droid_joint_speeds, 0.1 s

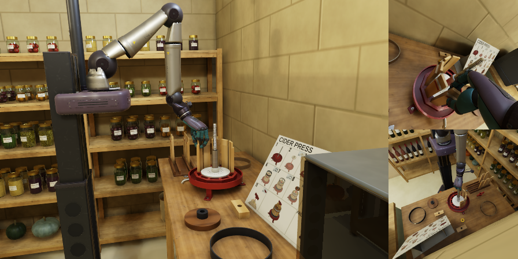R joints -4 56 3 124 45 -39 -4, 450 -17 195, -1 0 -100, 81 -59 0, 12, tips 15 33 124, 23 60 125, 7 60 125, -10 40 63, -22 40 57. Torso joints 963. Base. Camera 199 -1204 515, 19 96 -20, 98 -20 -3

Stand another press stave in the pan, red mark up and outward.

[0.00, 0.00, 0.00, 0.00, 0.00, 0.00, 0.00, 1.00, 0.000, 0.000, 0.000, 0.000, 0.000, 0.000, 0.000, 0.000, 0.000, 0.000, 0.000, 0.000, 0.000, 0.000, 0.000, 0.000, 0.000, 0.000, 0.00]
